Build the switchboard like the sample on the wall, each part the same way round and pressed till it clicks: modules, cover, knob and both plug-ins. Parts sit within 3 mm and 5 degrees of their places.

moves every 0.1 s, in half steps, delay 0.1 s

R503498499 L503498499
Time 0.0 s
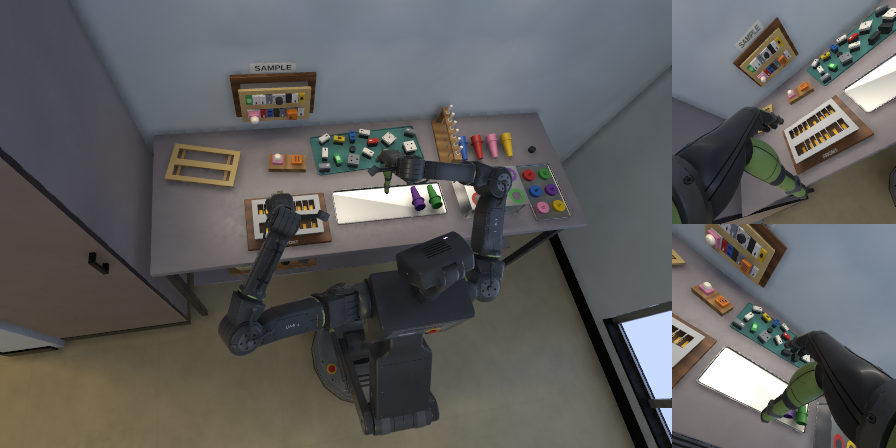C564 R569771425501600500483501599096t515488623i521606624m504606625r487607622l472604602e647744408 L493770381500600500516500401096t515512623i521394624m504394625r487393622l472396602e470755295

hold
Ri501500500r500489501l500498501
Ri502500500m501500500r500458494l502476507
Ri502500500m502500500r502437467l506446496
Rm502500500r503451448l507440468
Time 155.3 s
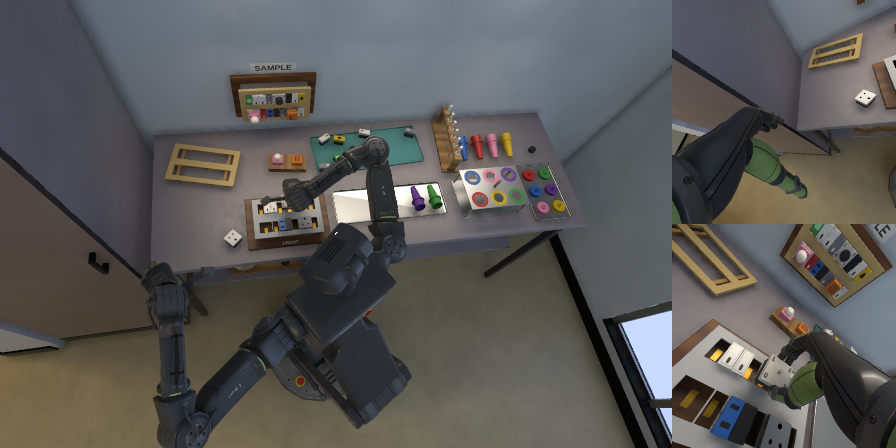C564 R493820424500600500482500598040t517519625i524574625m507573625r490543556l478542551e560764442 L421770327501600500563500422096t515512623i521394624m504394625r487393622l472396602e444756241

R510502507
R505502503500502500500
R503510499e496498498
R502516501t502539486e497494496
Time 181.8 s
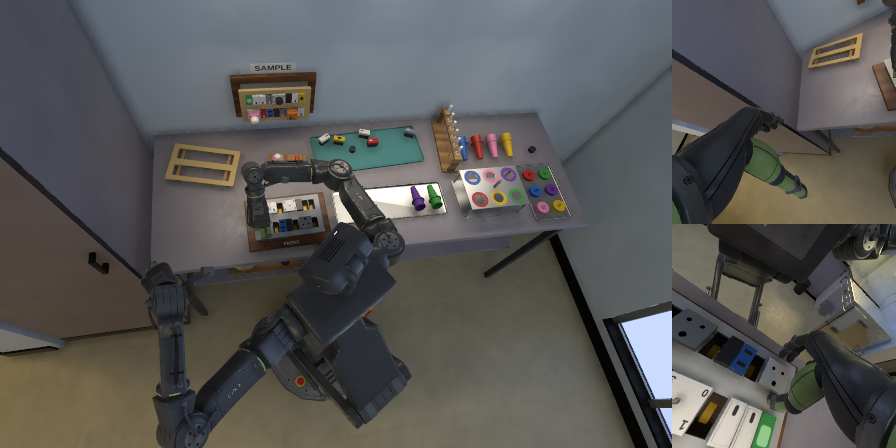C564 R473827399503600501519500402060t515508624i523583625m506583625r490540560l478541554e534792437 L421770328501600500563500422096t515512623i521394624m504394625r487393622l472396602e444756241

R502494501r500500502
Rr500500502
R503498499t501501500r500500502l500500501
Rt501504500i500495501m500495500r500500503l500500501e504492502
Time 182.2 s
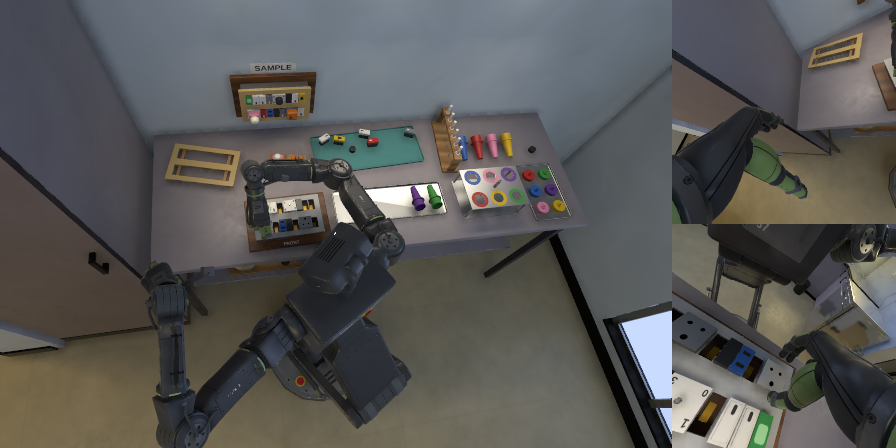C564 R473825400503600501519500402056t514511625i523581625m506582626r490540563l479539558e534792437 L421770328501600500563500422096t515512623i521394624m504394625r487393622l472396602e444756241

R503500504500500504500
R503500506499500506500t500505500i500495500m500494500
R504498505499500506500t500504500i500494500m500494500
Rt500504500i500494500m500494500
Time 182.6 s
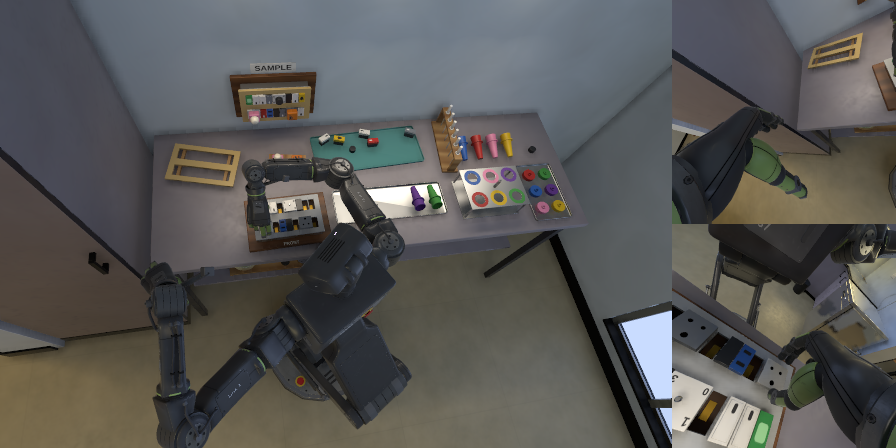C564 R473825400501600501519501402048t515514625i523577626m506578626r490540566l478539559e535791437 L421770328501600500563499422096t515512623i521394624m504394625r487393622l472396602e444756241

Rt500504500i500494500m500494500
Rt500504500i500494500m500494500
Rt500505500i500494500m500494500
Rt500505500i500494500m500494500
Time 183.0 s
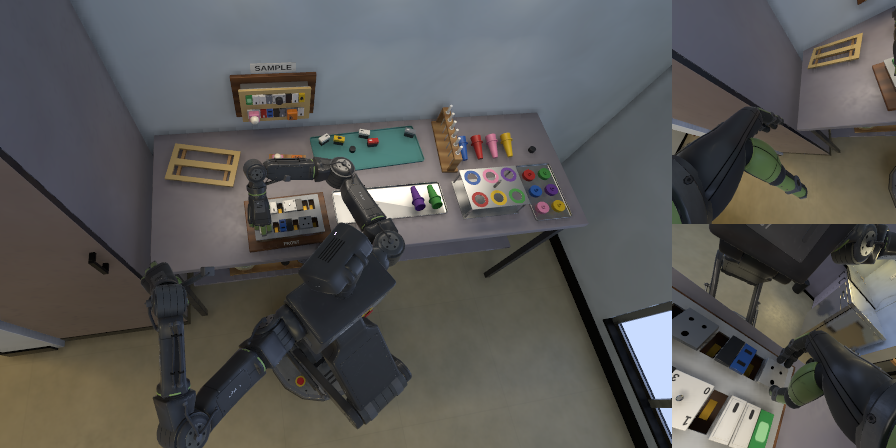C564 R473825400499600500519501402036t515519625i523570626m506570626r490540566l478539560e536791438 L421770328501600500563500422096t515512623i521394624m504394625r487393622l472396602e444756241

Rt500505500i500494500m500494500
Rt500505500i500494500m500494500
Rt500506500i500493500m500494500
Rt499506500i500493500m500494500
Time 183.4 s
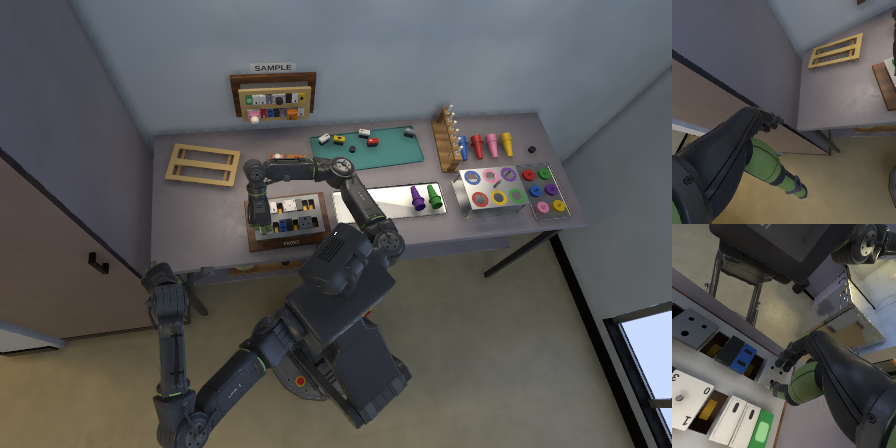C564 R473825400499600500519501402022t516525625i524562626m506562626r490540566l478539560e536791438 L421770328501600500563500422096t515512623i521394624m504394625r487393622l472396602e444756241

Rt499506500i500493500m500494500
Rt500506499i500493499m500494499
Rt500506499m500495499
Rt500505500
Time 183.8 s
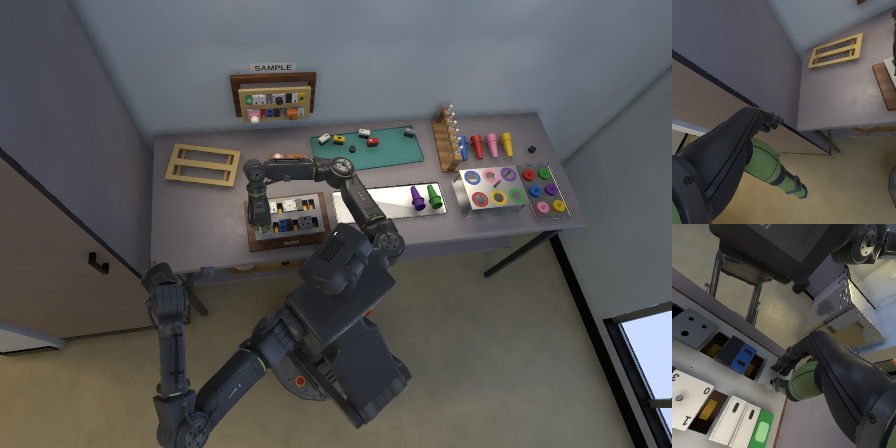C564 R473825400499600500519501402005t515533625i524553626m506554626r490540566l478539560e536791438 L421770328501600500563500422096t515512623i521394624m504394625r487393622l472396602e444756241

R502502501t500504500
R502506501t500504500
R503510499t500505500
R503510499
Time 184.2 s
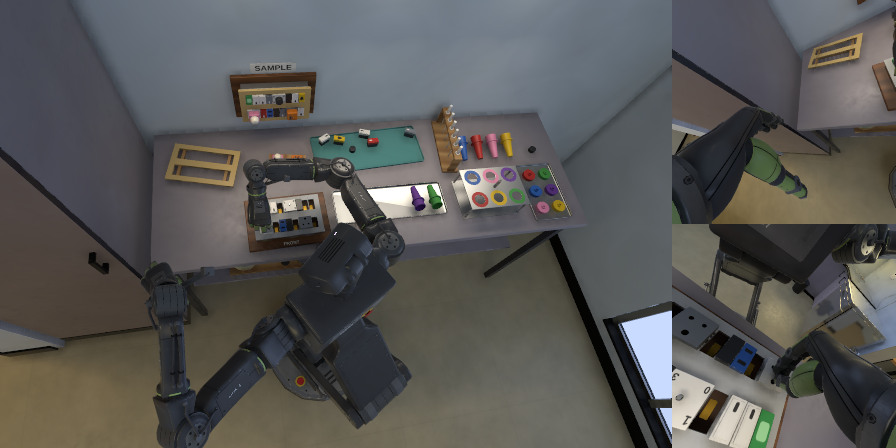C564 R473826400499600501519501402000t515538624i524550625m506551625r490540566l478539560e536791438 L421770328501600500563500422096t515512623i521394624m504394625r487393622l472396602e444756241

R504510502t500503499i500499500m500499500
R504514502t501507497i499497499m500496499r500500498l501500498
R502520501t501512495i499495498m499494497r500500497
R502524501t501510497m499495498l501500497
